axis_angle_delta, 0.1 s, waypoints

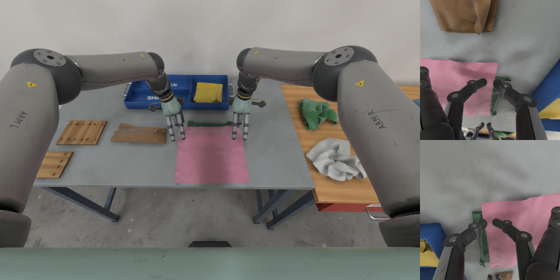R 669 -120 54, -4 8 -100, -100 -2 4, 9, tips 0 -14 145, 23 102 129, 0 12 146, -23 103 129. L 668 130 50, -4 -26 -96, 100 0 -4, 10, tips 0 15 145, 23 -102 129, 0 -13 146, -23 -102 130. Base. Head 0 54. Camera 130 0 669, 58 0 -82, 0 -100 0

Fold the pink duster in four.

right position: 0.1 -0.1 0.0; rotation: -0.59 0.80 -0.04 0.4; gripper: 1.2; thumb: 0.0 -0.3 0.0; middle: 0.0 0.1 0.0; ring: 0.0 0.0 0.0
left position: 0.1 0.0 -0.1; gripper: 1.4; thumb: 0.0 0.3 0.0; index: 0.0 0.0 0.0; middle: 0.0 -0.3 0.0; ring: 0.0 -0.1 -0.1
base: -0.1 0.0 0.0
head: -0.1 0.0
